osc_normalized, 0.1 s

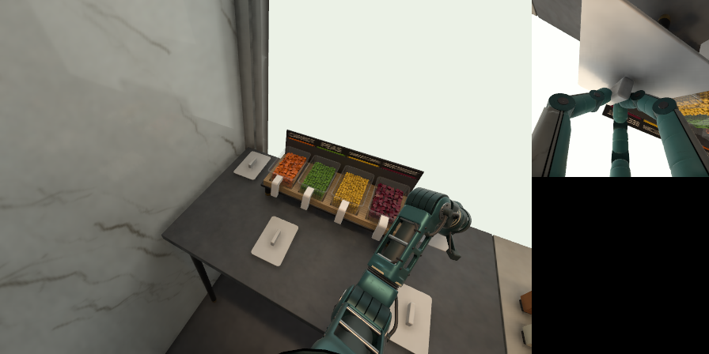R 698 -167 1089, 67 2 -74, -2 100 1, 6, tips 0 -20 152, 6 4 149, -6 3 150. Base. Camera 101 39 1663, 62 35 -71, 49 -87 0

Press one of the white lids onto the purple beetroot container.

[0.105, 0.133, -0.002, -0.003, 0.005, -0.006, 0.68, 0.000, 0.000, 0.000, 0.000, 0.000, 0.000, -0.006, 0.000, 0.000, 0.000, 0.000, 0.000]
